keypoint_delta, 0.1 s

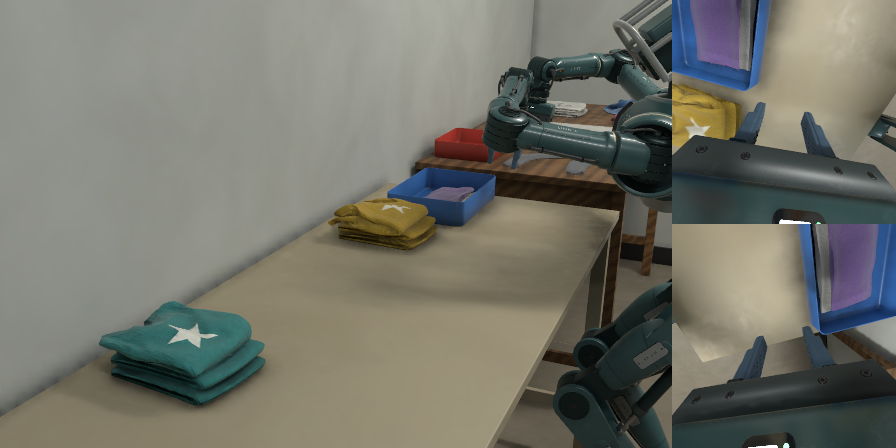R 527 490 2295, -14 99 2, -89 -14 42, 51. L 425 490 2083, -10 99 10, 90 14 -42, 51. Base. Camera 676, 0 30 95, 100 0 0

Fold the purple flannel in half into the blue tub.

done
